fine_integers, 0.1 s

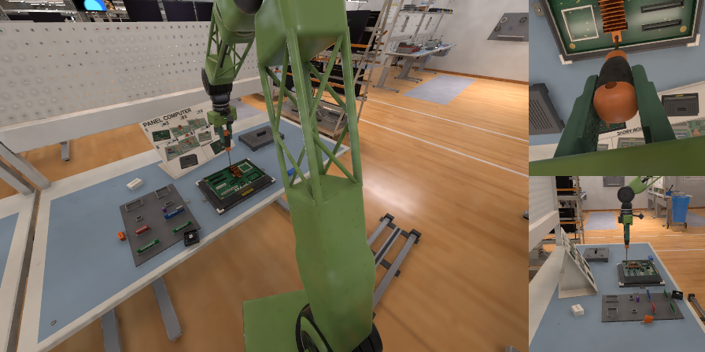R 738 235 212, 0 0 -100, -60 80 0, 31. Base. Camera 23 181 618, 74 -12 -66, -16 -99 0
73823,23505,21195,-9841,29797,16,3080,0,0,0

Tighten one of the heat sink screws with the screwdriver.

73901,23519,21190,-14998,27590,-34,2144,1,-8,0
